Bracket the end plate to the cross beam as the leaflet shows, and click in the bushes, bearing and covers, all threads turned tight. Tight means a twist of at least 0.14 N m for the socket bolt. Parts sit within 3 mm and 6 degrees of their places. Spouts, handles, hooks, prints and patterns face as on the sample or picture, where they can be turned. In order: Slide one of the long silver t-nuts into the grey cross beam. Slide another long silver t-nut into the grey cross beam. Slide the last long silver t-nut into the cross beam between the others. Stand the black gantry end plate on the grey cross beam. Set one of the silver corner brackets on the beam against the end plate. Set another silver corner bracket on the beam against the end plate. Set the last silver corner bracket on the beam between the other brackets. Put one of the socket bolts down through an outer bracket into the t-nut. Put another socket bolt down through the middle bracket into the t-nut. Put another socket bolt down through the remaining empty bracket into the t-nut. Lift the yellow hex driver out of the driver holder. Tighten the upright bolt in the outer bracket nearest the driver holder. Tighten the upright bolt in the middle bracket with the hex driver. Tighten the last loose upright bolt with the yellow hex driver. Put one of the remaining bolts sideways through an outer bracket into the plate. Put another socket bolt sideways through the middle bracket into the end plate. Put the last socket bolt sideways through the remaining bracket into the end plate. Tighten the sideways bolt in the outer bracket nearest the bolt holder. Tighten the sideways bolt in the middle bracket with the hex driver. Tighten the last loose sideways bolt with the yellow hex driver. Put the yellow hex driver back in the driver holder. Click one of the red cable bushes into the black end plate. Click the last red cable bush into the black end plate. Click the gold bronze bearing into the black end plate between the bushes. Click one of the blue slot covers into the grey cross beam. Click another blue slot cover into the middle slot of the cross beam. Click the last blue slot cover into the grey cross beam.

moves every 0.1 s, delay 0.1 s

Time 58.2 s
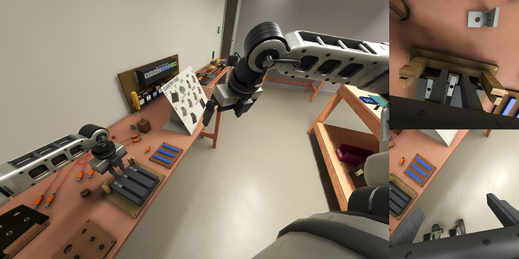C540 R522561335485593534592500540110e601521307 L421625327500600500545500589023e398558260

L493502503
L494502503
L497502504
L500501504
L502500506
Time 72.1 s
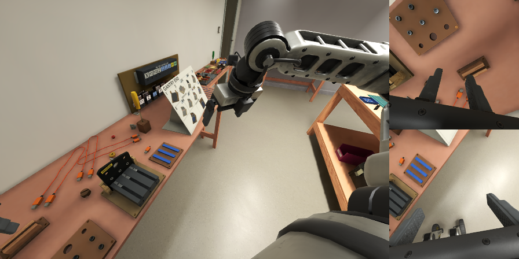C540 R522561335485593534592500540110e601521307 L382599269502600505406504465042e374540197

L464505450501464497500
L463505451501464497500
L464506451501464497500
L465506450501464496500
L467507448501463496500e518485474
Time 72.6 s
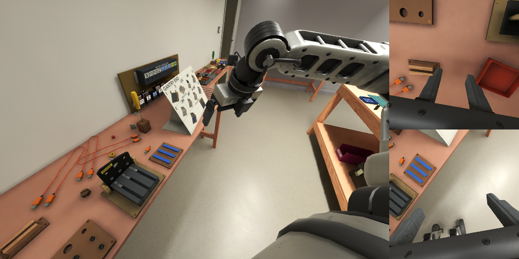C540 R522561335485593534592500540110e601521307 L362602242503600509449509414042e382526174

L470510447501462496500e517487478
L474512447501461495500e515488483
L476513445501460494500
L477513445501459494500
L478514444500459494500
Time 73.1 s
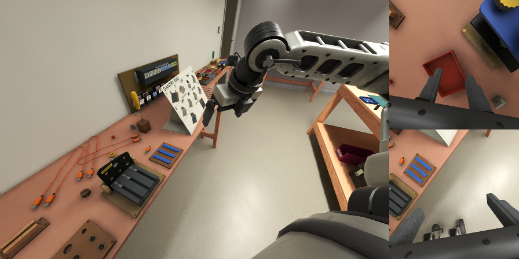C540 R522561335485593534592500540110e601521307 L347608214504599514521513403042e390519164

L478515445500459493500
L478515445500459493500e501508497
L479515446500461493500
L480515449501462493500
L482515458500467494500
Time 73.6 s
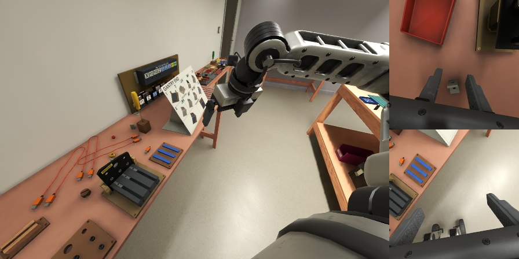C540 R522561335485593534592500540110e601521307 L335616184505598518583506444042e391521162

L487516470500474495500
L492514484500483497500
L496510495500492499500
L499506500
hold
